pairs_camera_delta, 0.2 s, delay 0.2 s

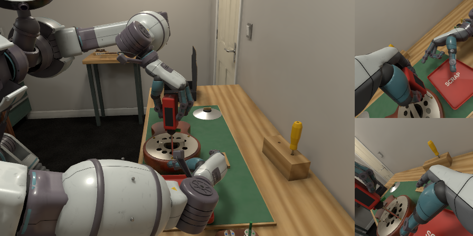R 48 121 761, -38 -5 92, 91 -19 37, 80, tips 22 -10 153, 22 126 154, 9 54 93. L -19 -14 818, 1 91 41, -98 -8 20, 36, tips 21 -27 153, 29 -83 155, 5 -84 155. Base. Camera 585, -2 -90 -43

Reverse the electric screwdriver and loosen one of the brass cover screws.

R: position x=+0 y=+0 z=+0 grip=-1 thumb thumb_x=+0 thumb_y=+0 thumb_z=+0 index index_x=+0 index_y=+0 index_z=+0 middle middle_x=+0 middle_y=+0 middle_z=+0 | L: position x=-1 y=+3 z=+2 rotation rx=-0.1 ry=-0.1 rz=+0.1 grip=-15 thumb thumb_x=+3 thumb_y=-27 thumb_z=-7 index index_x=+0 index_y=+19 index_z=-5 middle middle_x=+0 middle_y=+9 middle_z=-3 | base forward=+0 left=+0 turn_left=+0.0
